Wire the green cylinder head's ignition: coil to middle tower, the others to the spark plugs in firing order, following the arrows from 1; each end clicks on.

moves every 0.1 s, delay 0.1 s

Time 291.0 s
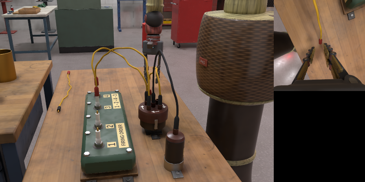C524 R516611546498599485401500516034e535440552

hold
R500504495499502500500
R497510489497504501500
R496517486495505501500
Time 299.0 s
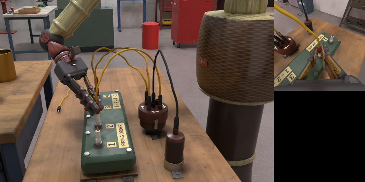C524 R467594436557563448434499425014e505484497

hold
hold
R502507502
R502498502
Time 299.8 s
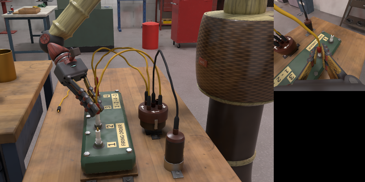C524 R467595436557564449433500425014e505483497

hold
hold
hold
hold
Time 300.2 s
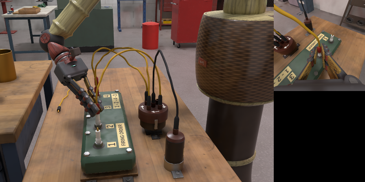C524 R467595436557565449433500425014e505481496

hold
hold
hold
hold
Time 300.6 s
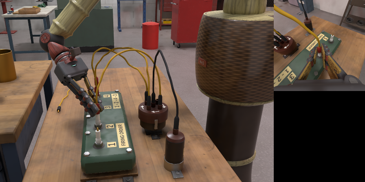C524 R467595436557565449433500425017e505481496

hold
R500499501
hold
hold
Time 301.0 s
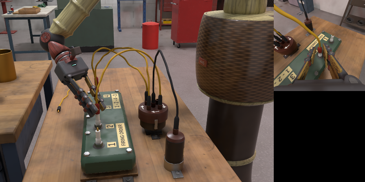C524 R467595436557565449433500425027e505481496

hold
hold
R494494508
R485490515499499502500
R474484524496494510500
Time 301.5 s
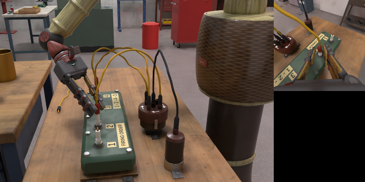C524 R465593438557565449434500425027e505481497

R468482530492488519504
R463480532490481527500
R463482532490476531500
R464485529491473532500
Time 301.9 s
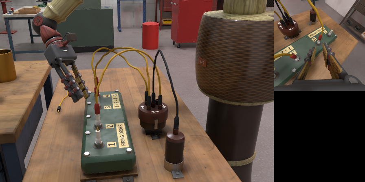C524 R451587449546574452453474415027e504476503

R466488528492471531500
R468492527494469530500
R470496528495468528500
R472499529496466527500
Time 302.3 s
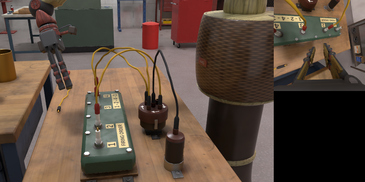C524 R437583460530586459507455411031e505468507

R475503531497465525500
R478507532499464524500
R480510534500463523500
R483514535501462521500
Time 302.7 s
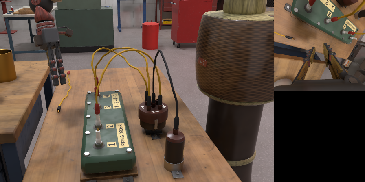C524 R426586473517593468563464431031e505467511

R486518537501462519500
R487523537502461517500
R488526537503461516500
R491530532504464513500
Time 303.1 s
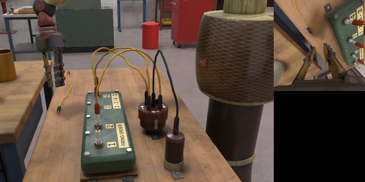C524 R419594488508597476596486476031e504471516

R494532526503470510500
R498528515503478507500
R500521506502486505500
R502509500501493503500
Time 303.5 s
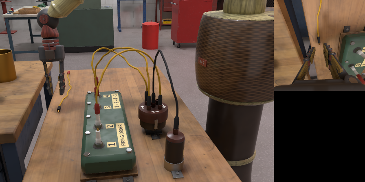C524 R416607498504598482599499514031e503481519

R502502499
hold
R502498499
hold
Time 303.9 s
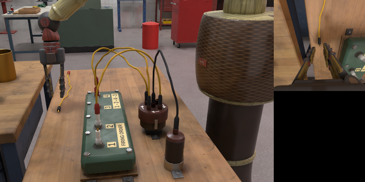C524 R416608498503598483598500518031e503483519

hold
R502498499
R503498498
hold
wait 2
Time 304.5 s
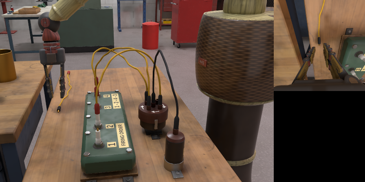C524 R416609497503598483598500517031e503482519

R500505505
R499513509
R500522511500501500500
R500525508
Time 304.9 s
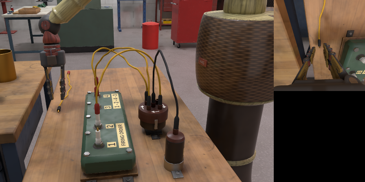C524 R416612499503598483598500517031e503485520

R501523504
R502518501
R502512499
R502508499e502525499
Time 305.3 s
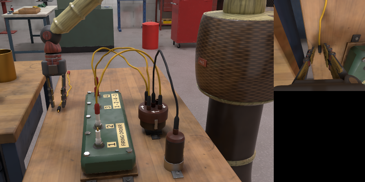C524 R415622501503598483599500517031e502495521

R502504499
hold
hold
R503499501500500500469
